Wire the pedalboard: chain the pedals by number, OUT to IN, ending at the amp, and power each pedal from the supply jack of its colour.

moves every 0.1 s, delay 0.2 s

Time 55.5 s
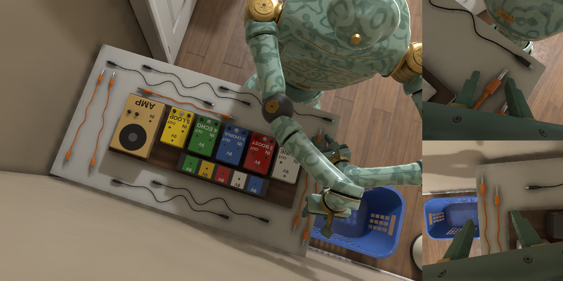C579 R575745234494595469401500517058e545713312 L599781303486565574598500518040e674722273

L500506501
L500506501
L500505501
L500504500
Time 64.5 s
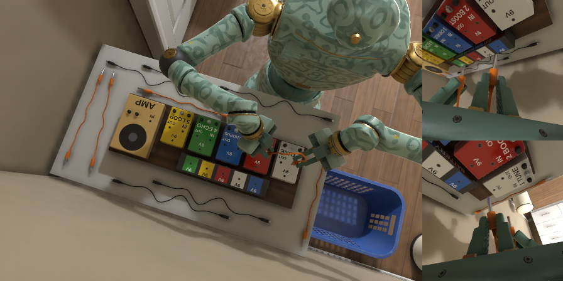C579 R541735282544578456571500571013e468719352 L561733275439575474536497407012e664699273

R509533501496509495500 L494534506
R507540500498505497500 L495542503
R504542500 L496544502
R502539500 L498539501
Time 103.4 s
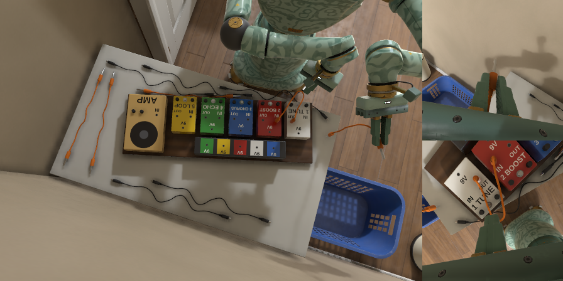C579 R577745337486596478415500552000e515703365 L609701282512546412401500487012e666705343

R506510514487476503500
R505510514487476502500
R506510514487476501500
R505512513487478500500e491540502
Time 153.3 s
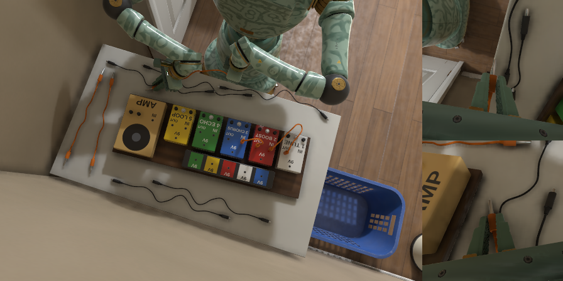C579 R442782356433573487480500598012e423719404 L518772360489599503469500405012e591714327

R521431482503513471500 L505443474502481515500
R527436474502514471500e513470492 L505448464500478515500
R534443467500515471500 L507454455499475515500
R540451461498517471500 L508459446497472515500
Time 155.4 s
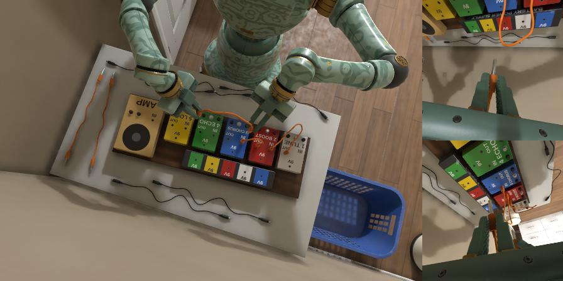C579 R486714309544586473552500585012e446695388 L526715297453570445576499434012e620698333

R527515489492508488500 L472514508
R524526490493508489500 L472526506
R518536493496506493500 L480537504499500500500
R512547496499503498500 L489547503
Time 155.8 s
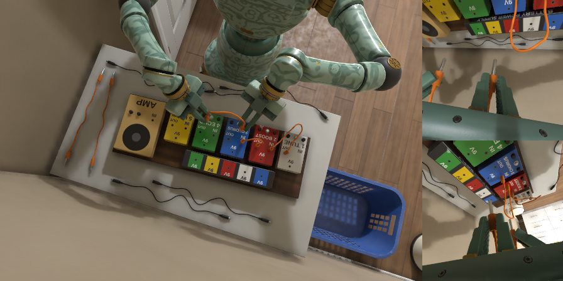C579 R494721305550578463559500580012e441703389 L517722299454570445576499435012e613700331

R506555499501501501500e495527500 L494555501499500500500
R503556500502500502500e496526501 L496555500
R502552500e499525499 L497552501
R502546500501500501500 L499546501
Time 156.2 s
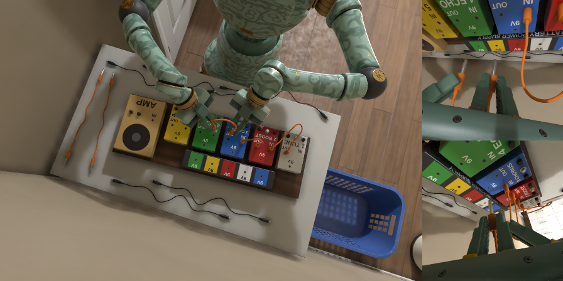C579 R498744304550578462562499579012e439716389 L514745300454569444576498435012e610712329

R501539501 L500539501499500501500
R500522501 L500523501
R500506500
hold
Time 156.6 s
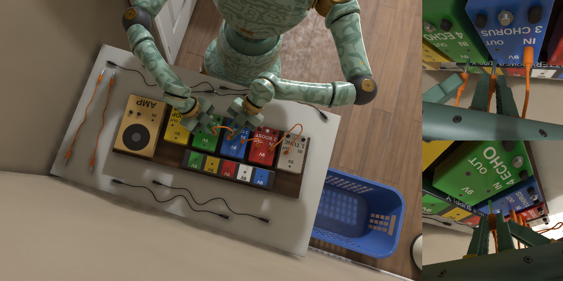C579 R498760304549579463561499579012e439725389 L513761300453568444576498435012e611722328

hold
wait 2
R500498501
L501498500
R500498500
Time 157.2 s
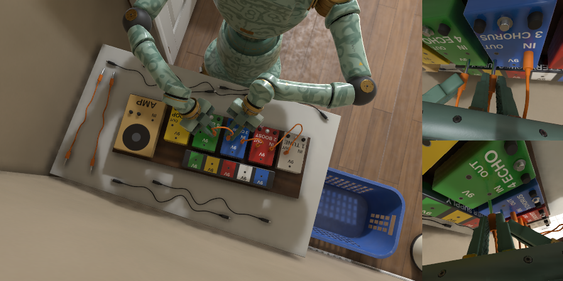C579 R498760304549579463561499579012e439724389 L513761300453568444576498435012e610722328

hold
hold
hold
R500500501 L500500501
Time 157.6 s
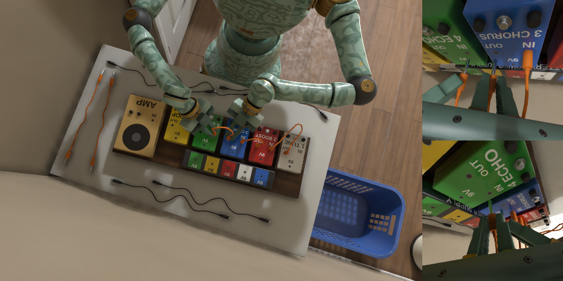C579 R498760304549579463561499579012e439724389 L513761300453568444576498435012e611722328

R499502502 L501502503
R499504503 L502503504
R499505503 L502504503
R499505502 L501505502
R500505501 L500505502
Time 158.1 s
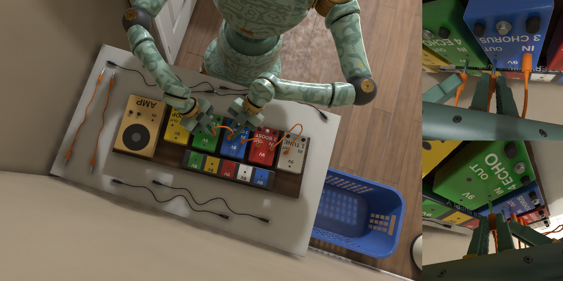C579 R498762304549579462562499579012e438725389 L514762301453568444576498435012e611723329

R500505500 L500505501
R500505500 L500506501
R500506500 L500507500
R500509500 L500506499
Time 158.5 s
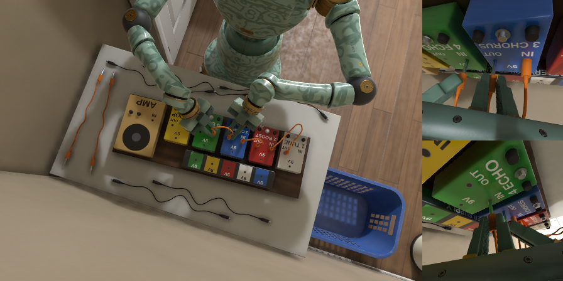C579 R497763305549578462561499579012e438727390 L514765302453568444576498435012e611724329

R500506500 L500505500
R500505500 L500506500
R500507499 L500508500
R500509499 L500510500
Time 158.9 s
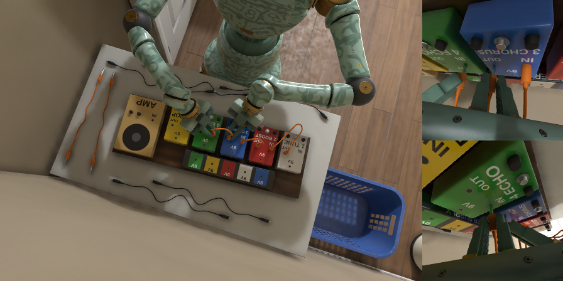C579 R497766305549578462562499579013e438728390 L514766302453568443576498435012e611725329

R500510499 L500509500
R500508499 L500509500
R500510499 L500511499
R500512499501500501500 L500513499
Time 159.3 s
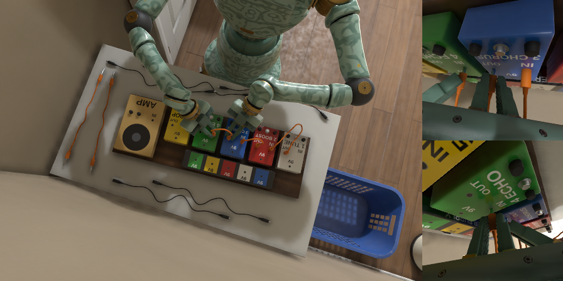C579 R497767305550578462561499579013e438729390 L514768302453567443576498435012e611727329

R500514499 L500515499
R500516499 L500517499
R500517499 L500518499
R500513499
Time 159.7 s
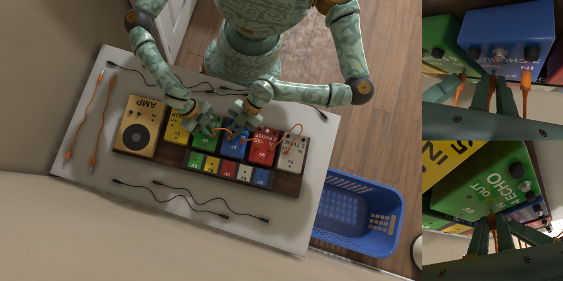C579 R497769305550578461562500579013e438731390 L514770302452566442576498435012e612728329

hold
hold
R500504499 L500505500
R500500499502500502515 L500501500503500498516
R500499500 L500500501
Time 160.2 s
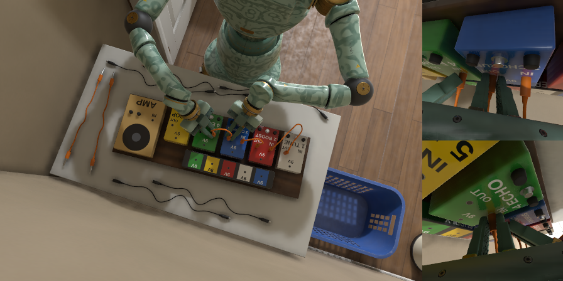C579 R498770305550578462562500579013e438731390 L514771302452566443576498434012e611729329

L500499501
R500498500500500500500
hold
L500499500
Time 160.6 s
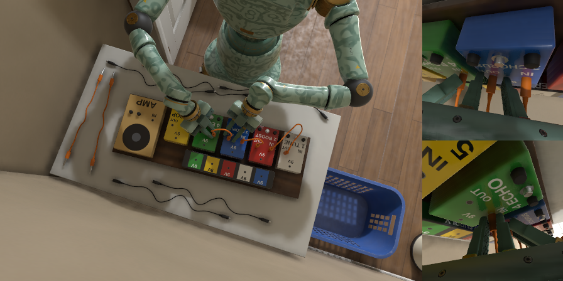C579 R498770305549579463561499579014e438730390 L514771302453569444575498434028e611728329

R499496501500500501500 L501495501
R496476504501500502500 L504475504503500497500
R492454507502500503500 L507453508506500495500
R492443507503500505500e500458497 L507441510508500493500
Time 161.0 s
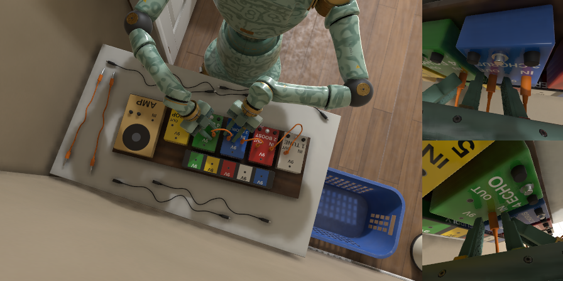C579 R497768305548579463561499579028e438727390 L514769302454569445576498434028e611725329

R494443506505500506500 L505440508510500491500
R493447505506499507500 L504444506512501490500
R488453505506497508530 L504450506512504490530
R479463506505495508500 L504459506510509491500
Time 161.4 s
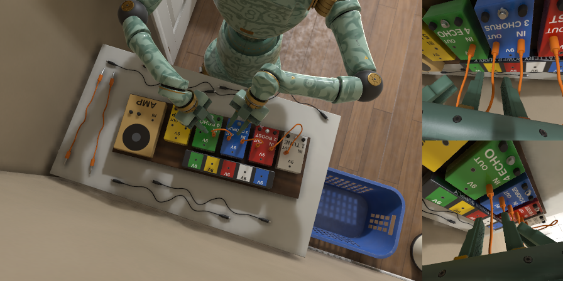C579 R494743307542585468562499579028e440709388 L517744305462580454575498434028e608706329

R470475508506493509500 L504470506508514491500
R458488509507491511500 L504483505507519492500
R450497510506489512500 L506492505507523492500
R447501511506488512500 L507496505505524492500
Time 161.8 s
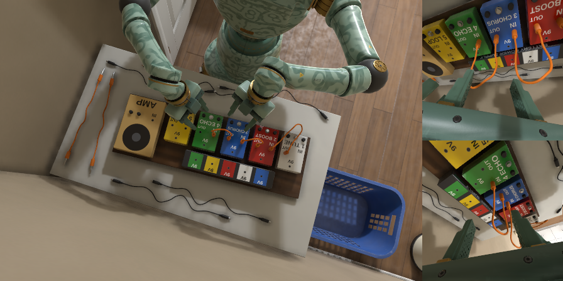C579 R483729311533592479554499584058e444699388 L519728307469591472563498423058e604697330

R445503512506488513500 L506496505504524492500
R446503512505488514500 L506497505503524491500
R445503511504488514500 L506497504503525491500
R444503511504488514500 L506497504502525491500
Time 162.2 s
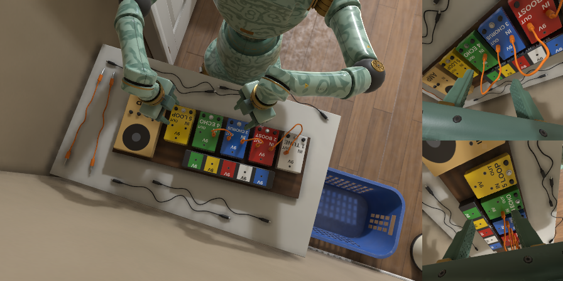C579 R460729316519598493539499592058e444697389 L522726308473596490531499405058e601697330

R445503511503488514500 L506497504500525490500
R445503511502488514500 L506497504499524490500
R445503511502488515500e489500508 L505497505499524490500
R445503511501489515500 L505497504498524491500
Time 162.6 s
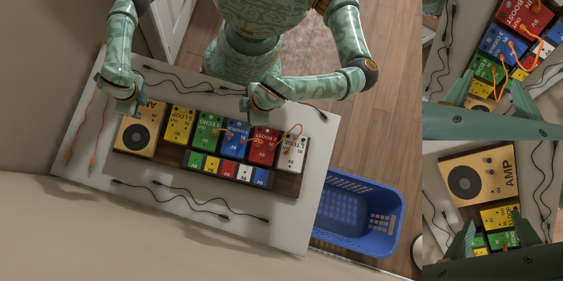C579 R436730321500600500521500598058e441697390 L524725310486599500493499400058e596695330

R445502511500489515500 L506496504497524491500
R445502511500488514500 L506497504496525491500
R446501511499488514500 L505497504496524491500e496488504
R446501511498488515500 L505497504495524492500e497485505
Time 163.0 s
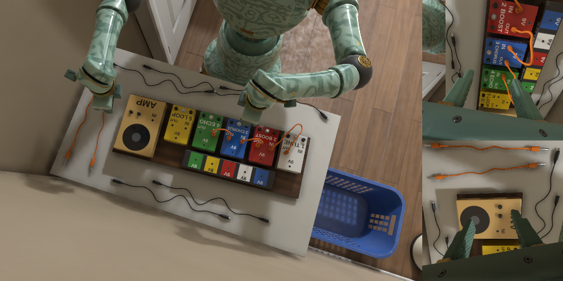C579 R412731327479598500503500600058e434699395 L527724311500600499456499410058e591692331

R446501511498488515500 L505496505494524492500e500485506
R446501511497488514500 L505496504493525493500e503488505
R450501509497489513500 L504497503493523494500e505491504
R470500506498493508500 L503497502496514497500e504493503
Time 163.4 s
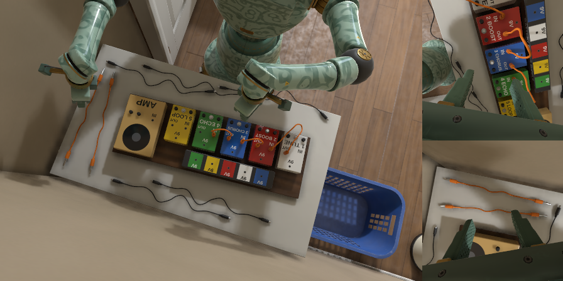C579 R388731332459591493484500599058e424703405 L529723313510599489426500433058e591686334

R491499502
R500500500499500501500 L501500500500500500500
hold
R500500501
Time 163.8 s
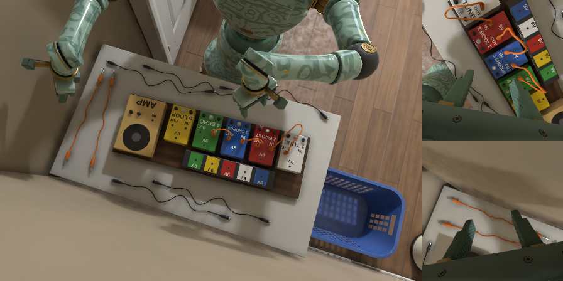C579 R377731334452587488476500597058e421705408 L530722313511598482415500447058e593684335

hold
R501499500
L501500501
R501499500
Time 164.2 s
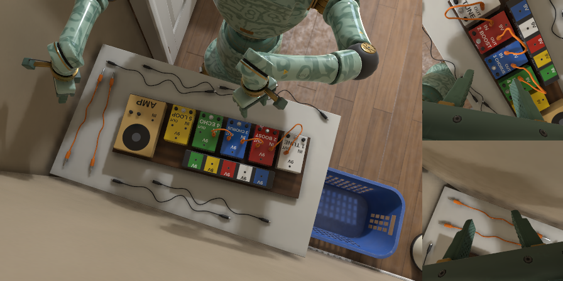C579 R377732335451587488476500597058e421705408 L530722313511598482415500447058e592684335

L501500501
hold
hold
hold
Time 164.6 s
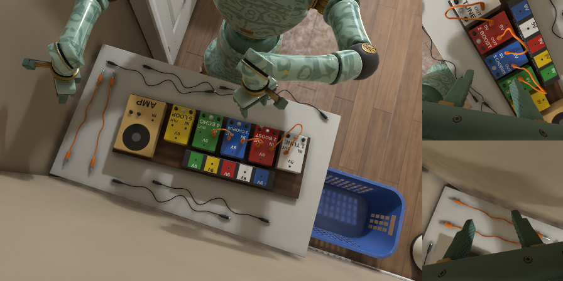C579 R377732334451587488476501597058e421705408 L530722313511598482415500447058e593685335

hold
B503501499
B506501499
B509502498
B511503498
B514504497
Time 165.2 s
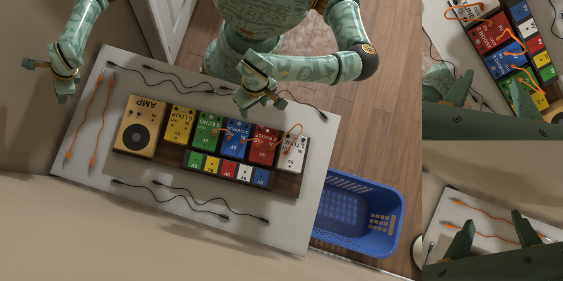C579 R377732333451587488476501597058e420705406 L529722312511598482415500447058e592685332

B516504497
B517504496
B517504496
B518504496
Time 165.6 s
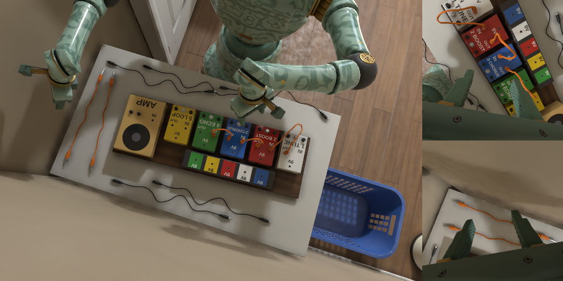C579 R375732328451587488477501597058e419705401 L527722306511598482415500448058e590685325

R501499501 B518504497
B517504497
B515504497
B513503497
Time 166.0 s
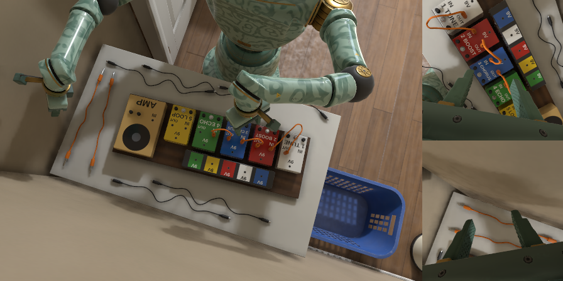C579 R372732322451587489478501598058e417705394 L524722298511598482414500449058e587685317

B511503497
B509502498
B507501499
hold
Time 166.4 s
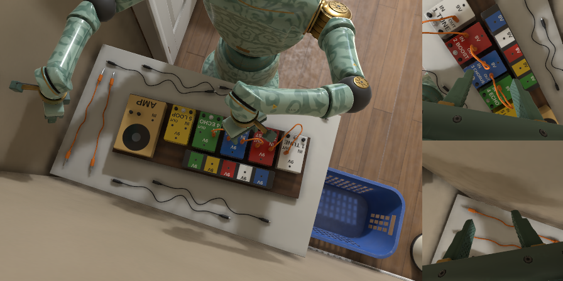C579 R370732318451587489479501598058e416705390 L521722293511598482414500450058e585685311

hold
hold
R496517487498491506500
R492537472496482513500
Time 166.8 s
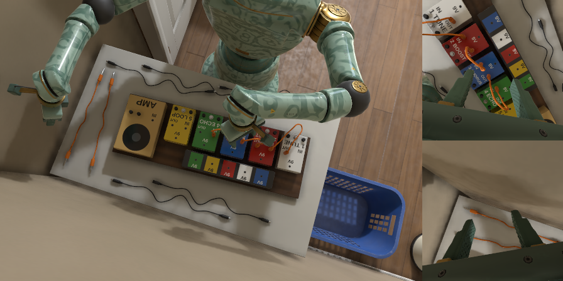C579 R369732317451587489479501598058e415705390 L521722291510598482414500450058e585684310

R490544467494479515500
R491543467492479514500
R492542468491479514500
R492542470491480513500
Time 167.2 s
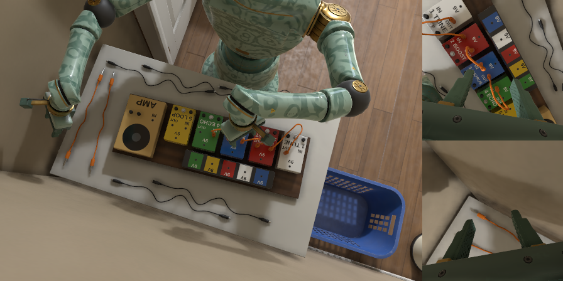C579 R365747306442576471456500590058e413717392 L521722291510598482414500450058e585685310

R493543474492483510500
R495543480493486508500
R497542487494491505500e505520497
R499539493496495503500
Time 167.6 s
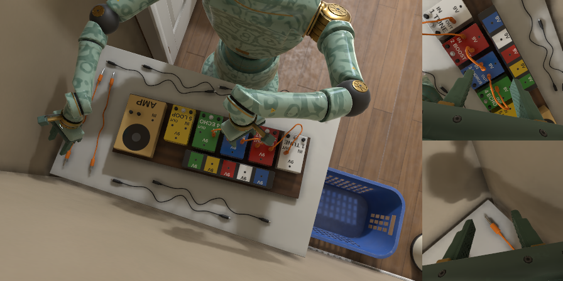C579 R362766294441562448434500575058e413729392 L521722291510598482414500450058e585685310

R500524497
R500508500
hold
hold
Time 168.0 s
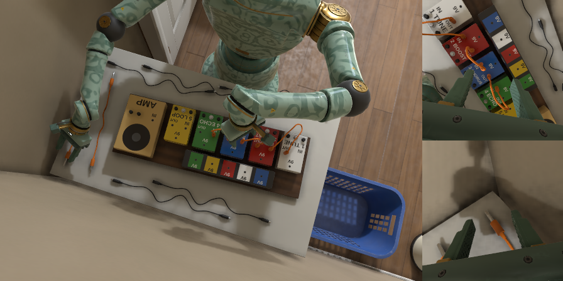C579 R361779291443557441429500570058e415734390 L521722291510598482414500450058e585685310

hold
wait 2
R499499501
hold
R500499500
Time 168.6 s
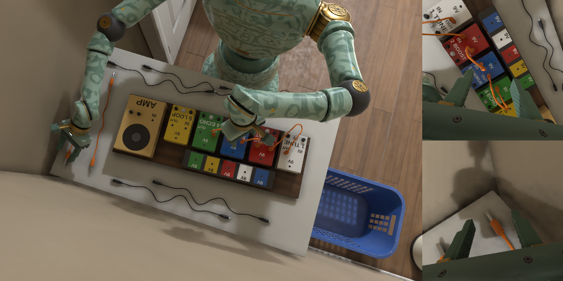C579 R361779291443557441429500570058e415734390 L521722291510598482414500450058e585685310

hold
hold
R500500501500500500478
R499502502
R498504502
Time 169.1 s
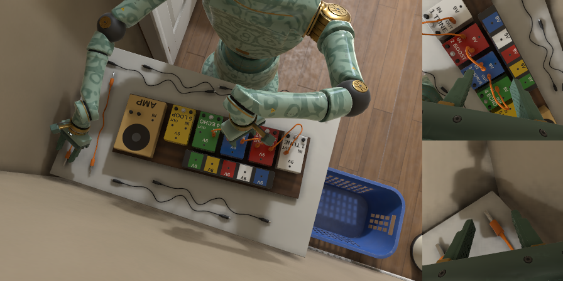C579 R361779291443557441429500570058e415734390 L521722291510598482414500450058e585685310

R498505502
R499505502
R500504502
R500505501
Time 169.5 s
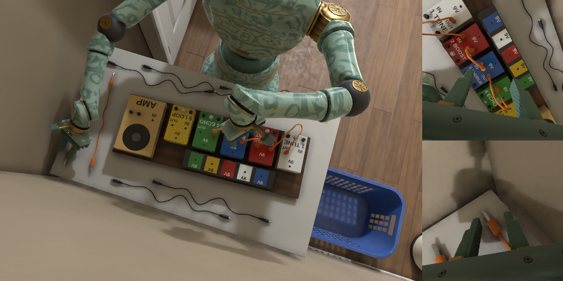C579 R360781292443557441429500570036e416735390 L521722291510598482414500450058e585685310

R500505501
R501505501
R500505501
R500505500
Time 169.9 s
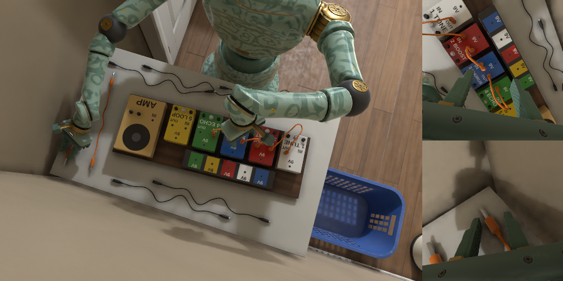C579 R360784292443557441429500570036e416736390 L521722291510598482414500450058e585685310

R500504500
R501506500
R500500500
hold
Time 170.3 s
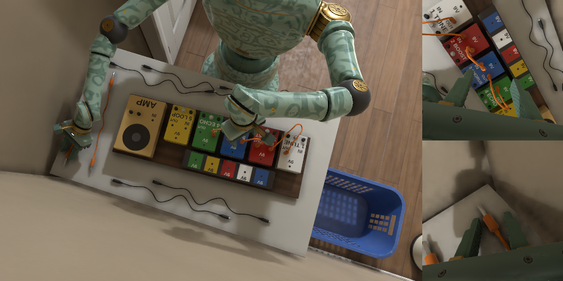C579 R360785292442557441429500570036e417737390 L521722292510598482414500450058e585685310

hold
hold
hold
hold
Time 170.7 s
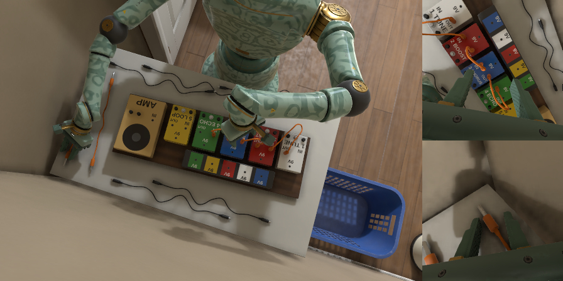C579 R360785292442557441429500570036e417736390 L521722291510598482414500450058e585685310

R501500500500499500464
hold
hold
hold
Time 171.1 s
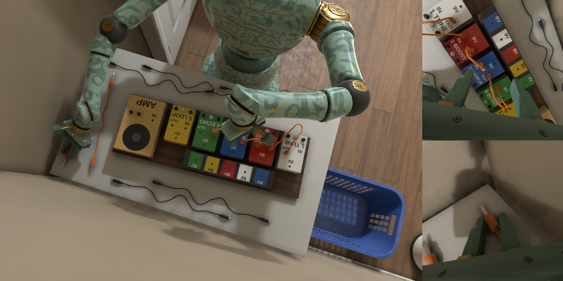C579 R360785292443557441428500570013e416736390 L521722291510598482414500450058e585685310

R504495497
R514481488499498500500
R522467481499496500500 L500499501
R523461482500495501500 L498500504501498501500
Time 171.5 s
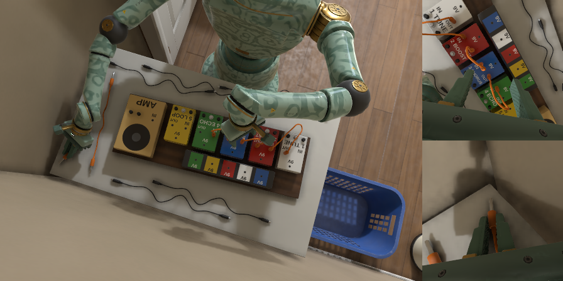C579 R362782289444557440427500569013e416735389 L521722291511598482414500450058e585685310

R520458486499496501500 L494501507502496501500
R515455492499497500500 L490503510502494501500
R510453498499498500500 L487504513503492502500
R508452502 L484505516504490503500
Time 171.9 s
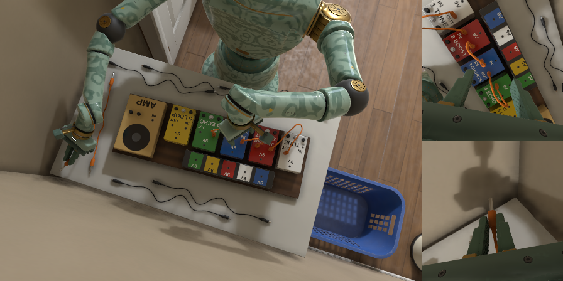C579 R371764283447556436423500564013e416728388 L518723294510598485417500445058e582684311

R506451504499500501500 L483505518504489504500
R505450504 L482505518504489504500
R505450505 L482505518504489504500
R506450505500499501500e499476502 L482506518504489505500
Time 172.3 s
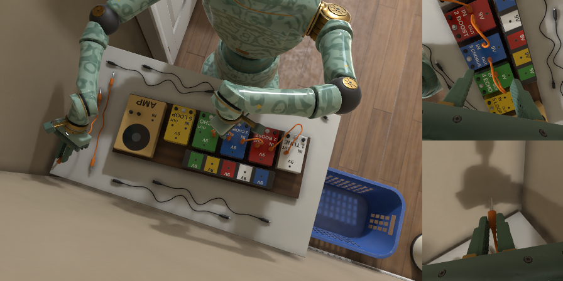C579 R374743283447555435423500564013e414719390 L511725301507599492427500432058e577683312

R505450505e501476501 L482506518504489505500
R506450504e504477500 L482505519504489505500
R505457504499500500500 L484504516503490504500
R503475503 L491503509
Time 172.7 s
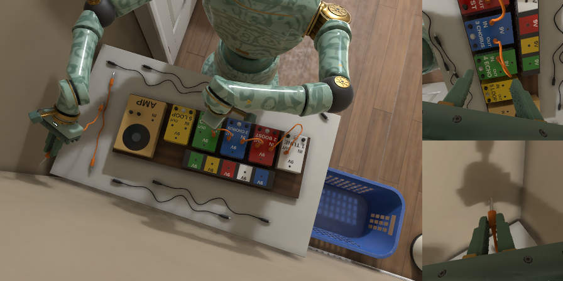C579 R376721285447554435422500563013e414709391 L503728309501600499439500420058e573683313

L497501503501499501500
hold
hold
hold
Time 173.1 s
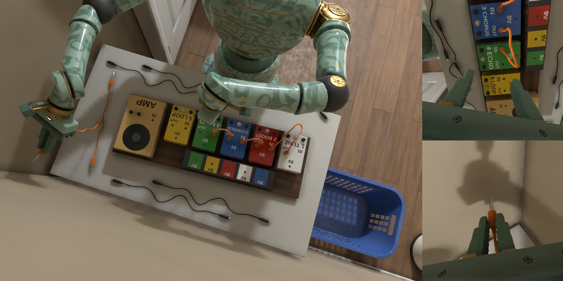C579 R377715286447554435422500563013e415707390 L500729311499600501443500418058e572684313

hold
L501499500
hold
hold
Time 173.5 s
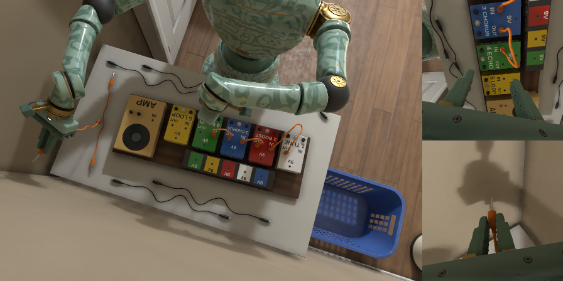C579 R377715286447554434422500563013e415707390 L500729311499600501443500418058e572684313

hold
R503475503 L491503509501494502500
R507452505499500501500 L482506518502489505500
R512447508499501501500 L477506523503487506500
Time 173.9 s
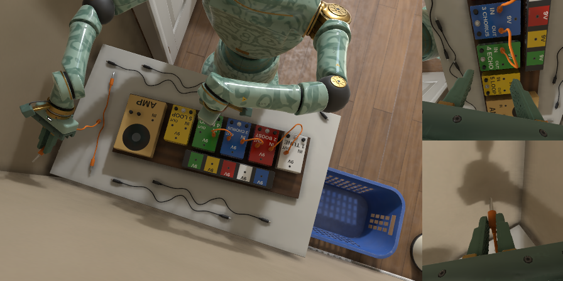C579 R377711286447554434422500563013e415705390 L499729312498600501446500416058e571684313

R515455511500504501500 L475507525504485507500
R519464514500507501500 L473509526503483508500
R524472517500510500500 L471509528503483509500
R529480522500513500500 L468509530502481510500
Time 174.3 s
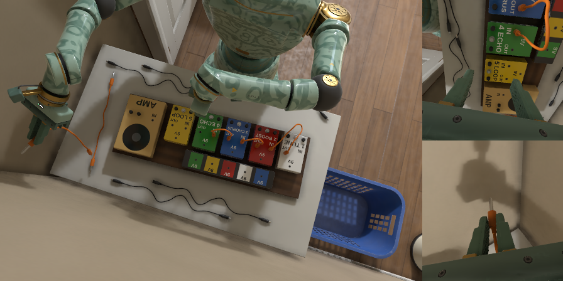C579 R383691290443552437426500567013e418696389 L488733323488599504467500406058e566684314

R534487525500516500500e506484502 L465510532502479511500
R538494528500518499500e508482501 L463511534501479511500
R538498529501519499500 L465510533500480511500
R523500519501513500500 L479506520500487508500
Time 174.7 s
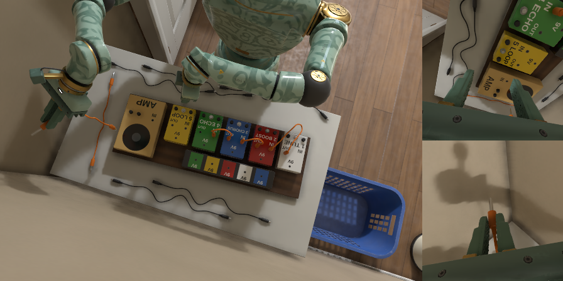C579 R398685300430552451443501582013e421689390 L473738337472596501496500400058e558683319

R509500506 L493501507
hold
hold
hold
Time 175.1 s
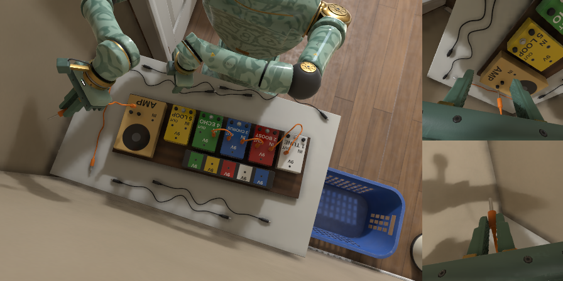C579 R404685304425552459452500588013e423686389 L467739342466594497508500400058e554682321

hold
hold
B498504498
B494513493
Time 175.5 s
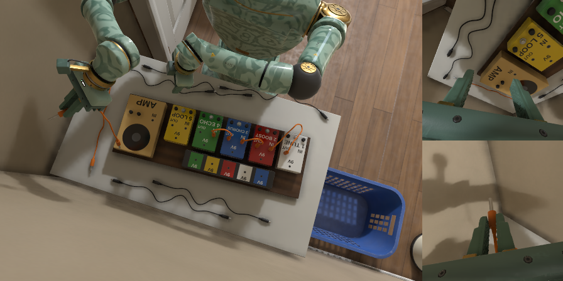C579 R404685304425552459452500588013e423686389 L467739342466594498508500400058e554682321

B490524487
B486534482
B483541477
B481547474
